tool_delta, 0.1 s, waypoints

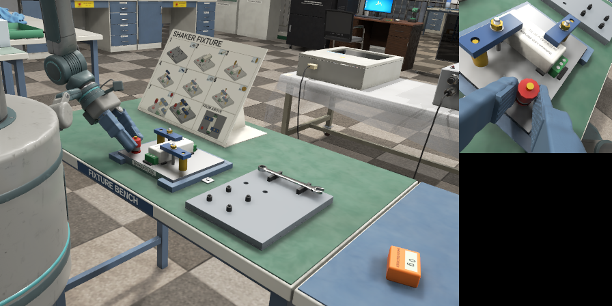R -217 408 976, 68 69 -24, -29 -5 -96, 23. Base. Camera 450, 3 39 92, 100 -7 0

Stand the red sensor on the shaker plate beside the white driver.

R504501493500500499509 B500499500
